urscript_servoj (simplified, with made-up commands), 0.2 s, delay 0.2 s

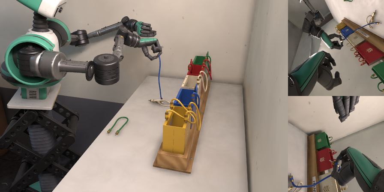R joints 92 21 -80 104 23 -81 45, 585 35 238, 56 -24 -79, 77 50 39, 0, tips 19 36 106, 19 56 108, 7 45 63, -10 43 56, -22 42 51. L joints 55 65 -33 102 130 -39 -135, 600 201 320, 93 -34 -11, 34 94 -1, 10, tips 17 -29 107, 17 -65 108, 6 -43 74, -10 -40 66, -21 -39 60. Torso joints 247. Base. Camera 344 -1263 641, 11 90 -42, 99 -13 -1
right: servoj([1.6137, 0.3704, -1.3963, 1.8196, 0.4099, -1.4120, 0.7908])
right: rq_move(255)
right: set_thumb([0.019, 0.036, 0.106])
right: set_index([0.019, 0.056, 0.108])
right: set_middle([0.007, 0.045, 0.063])
right: set_ring([-0.010, 0.043, 0.056])
right: set_little([-0.022, 0.042, 0.051])
left: servoj([0.9564, 1.1319, -0.5784, 1.7868, 2.2758, -0.6796, -2.3558])
left: rq_move(227)
left: set_thumb([0.017, -0.029, 0.107])
left: set_index([0.017, -0.065, 0.108])
left: set_middle([0.006, -0.043, 0.074])
left: set_ring([-0.010, -0.040, 0.066])
left: set_little([-0.021, -0.039, 0.060])
set_torso([0.247])
set_base([0.000, 0.000, 0.0000])

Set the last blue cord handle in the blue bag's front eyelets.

right: servoj([1.6902, 0.5328, -1.3648, 1.9589, 0.4734, -1.2385, 0.5341])
right: rq_move(254)
right: set_thumb([0.020, 0.049, 0.099])
right: set_index([0.022, 0.043, 0.099])
right: set_ring([-0.010, 0.042, 0.056])
right: set_little([-0.021, 0.042, 0.051])
left: servoj([0.9567, 1.1322, -0.5790, 1.7872, 2.2749, -0.6789, -2.3547])
left: rq_move(228)
left: set_middle([0.006, -0.044, 0.075])
left: set_little([-0.021, -0.039, 0.059])
set_base([0.000, 0.000, 0.0004])
